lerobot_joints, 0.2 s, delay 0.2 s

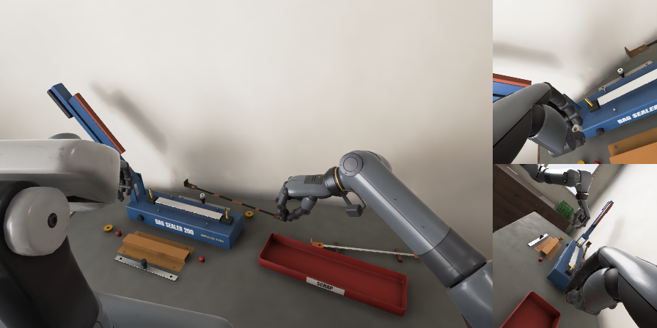R joints 37 79 -20 117 125 -64 -42, 501 -164 163, 5 28 -96, 13 95 28, 0, tips 17 42 123, 24 56 124, 6 53 124, -13 42 57. L joints 13 80 -1 139 60 -83 55, 499 282 162, 3 0 -100, -100 -6 -3, 8, tips 17 -34 123, 25 -59 125, 6 -59 124, -13 -41 61. Torso joints 531. Camera -59 -194 673, 82 19 -55, 22 -98 -2
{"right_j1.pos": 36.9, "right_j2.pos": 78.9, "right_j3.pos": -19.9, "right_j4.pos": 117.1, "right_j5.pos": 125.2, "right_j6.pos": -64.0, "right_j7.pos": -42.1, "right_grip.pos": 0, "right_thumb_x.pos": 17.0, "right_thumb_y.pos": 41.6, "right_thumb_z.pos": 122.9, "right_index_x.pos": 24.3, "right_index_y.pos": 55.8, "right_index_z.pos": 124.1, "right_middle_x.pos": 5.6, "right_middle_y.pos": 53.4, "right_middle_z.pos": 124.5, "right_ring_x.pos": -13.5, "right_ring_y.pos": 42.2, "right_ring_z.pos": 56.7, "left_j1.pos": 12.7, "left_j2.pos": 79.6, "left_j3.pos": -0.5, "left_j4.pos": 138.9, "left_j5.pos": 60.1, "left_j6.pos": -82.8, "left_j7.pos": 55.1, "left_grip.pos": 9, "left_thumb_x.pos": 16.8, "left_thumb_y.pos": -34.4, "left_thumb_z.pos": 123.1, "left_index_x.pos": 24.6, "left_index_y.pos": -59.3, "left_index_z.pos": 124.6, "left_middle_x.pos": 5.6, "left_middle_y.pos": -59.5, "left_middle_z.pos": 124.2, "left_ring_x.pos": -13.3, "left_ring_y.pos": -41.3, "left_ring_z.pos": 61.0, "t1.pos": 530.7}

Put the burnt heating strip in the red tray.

{"right_j1.pos": 19.2, "right_j2.pos": 91.0, "right_j3.pos": -5.5, "right_j4.pos": 112.4, "right_j5.pos": 138.9, "right_j6.pos": -69.8, "right_j7.pos": -58.0, "right_grip.pos": 0, "right_thumb_x.pos": 18.0, "right_thumb_y.pos": 58.6, "right_thumb_z.pos": 115.9, "right_index_x.pos": 23.3, "right_index_y.pos": 47.9, "right_index_z.pos": 120.9, "right_middle_x.pos": 5.6, "right_middle_y.pos": 43.4, "right_middle_z.pos": 119.7, "right_ring_x.pos": -13.5, "right_ring_y.pos": 43.2, "right_ring_z.pos": 56.7, "left_j1.pos": 12.5, "left_j2.pos": 79.5, "left_j3.pos": -0.8, "left_j4.pos": 138.9, "left_j5.pos": 59.6, "left_j6.pos": -82.6, "left_j7.pos": 55.2, "left_grip.pos": 0, "left_thumb_x.pos": 17.1, "left_thumb_y.pos": -37.7, "left_thumb_z.pos": 121.8, "left_index_x.pos": 24.6, "left_index_y.pos": -57.8, "left_index_z.pos": 124.6, "left_middle_x.pos": 5.6, "left_middle_y.pos": -57.2, "left_middle_z.pos": 124.1, "left_ring_x.pos": -13.4, "left_ring_y.pos": -41.1, "left_ring_z.pos": 60.4, "t1.pos": 533.0}
